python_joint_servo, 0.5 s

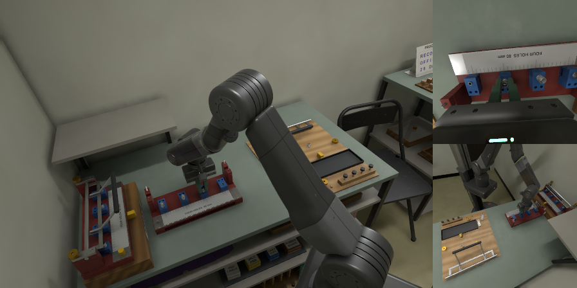R joints 7 49 80 0 51 30, 591 -127 76, 0 0 -100, 59 81 0, 13. Torso joints 485. Base. Camera 107 386 851, 47 -62 -63, -84 -54 -10
arm.servo_j([0.116, 0.857, 1.390, 0.004, 0.898, 0.516])
arm.gripper.move(0.013)
torso.move(0.485)
base.move(0.000, 0.000, 0.000)

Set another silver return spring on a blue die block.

arm.servo_j([0.117, 0.862, 1.391, 0.004, 0.892, 0.507])
arm.gripper.move(0.028)
